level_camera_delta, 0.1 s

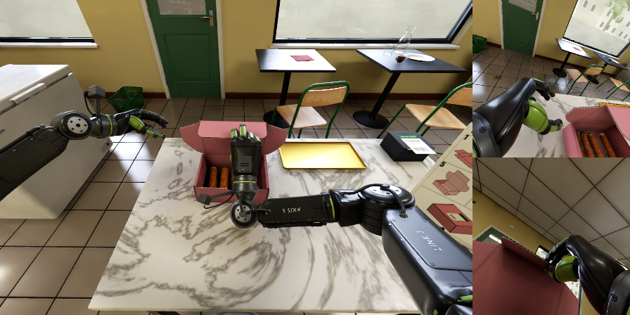R 7 323 441, -1 7 100, 1 -100 7, 0, tips 14 39 124, 24 51 125, 5 51 124, -10 43 56, -22 42 51. L -240 354 505, 81 57 14, 18 -1 -98, 52, tips 15 -13 125, 24 -80 126, 6 -80 125, -10 -40 66, -22 -39 60. Base. Camera 548, 0 69 72, 100 0 0

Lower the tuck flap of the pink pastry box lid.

R499488497488500500500t503526488i496488495m500486492r500500500l501499501 L500500500500500500499t500500500i500500500m500500501r500500500l500500500 B500500500
